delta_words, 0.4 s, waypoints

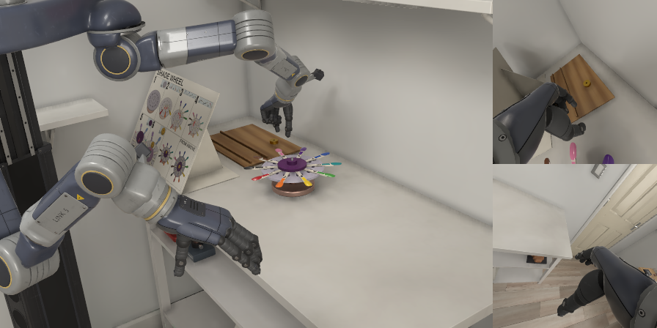R -81 487 725, 8 99 10, 100 -9 4, 96, tips 15 -12 123, 21 106 124, 4 106 125, -13 107 122, -28 104 102. L 67 595 1573, 5 100 3, 51 0 -86, 23, tips 15 -20 125, 15 -73 126, 6 -43 74, -10 -40 66, -22 -39 59. Base. Camera 1496, -3 41 91, 100 7 0

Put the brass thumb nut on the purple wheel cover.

R right 0 tipaway 0 L left 24 down 42 away 126 tipnear 1 cw 23 tipleft 3 open 1t500500500i500499500m500500500r500500500l500500500 B500500500
